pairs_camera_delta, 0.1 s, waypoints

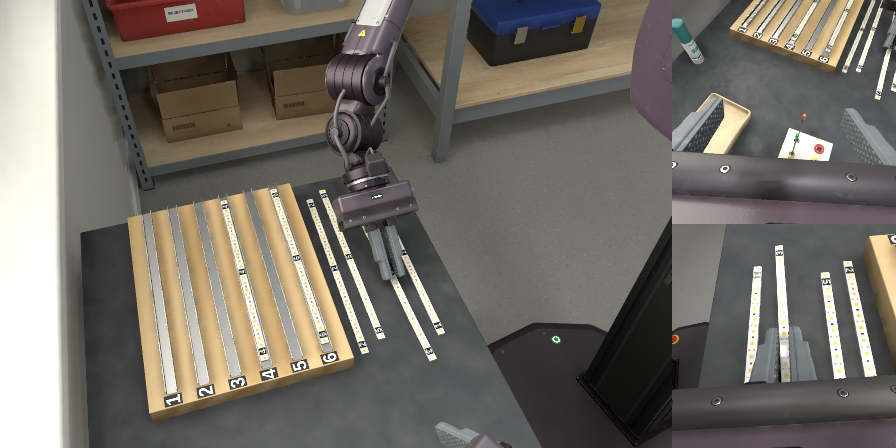R 81 66 920, 26 96 -6, -95 25 -21, 9. L 59 224 570, -52 -3 85, 78 -43 46, 110. Camera 743, -1 -68 -74

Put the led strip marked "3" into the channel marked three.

R: position x=+0 y=-6 z=-5 rotation rx=+0.0 ry=-0.1 rz=+0.0 grip=-9 | L: position x=+0 y=+0 z=+0 rotation rx=+0.0 ry=-0.1 rz=+0.0
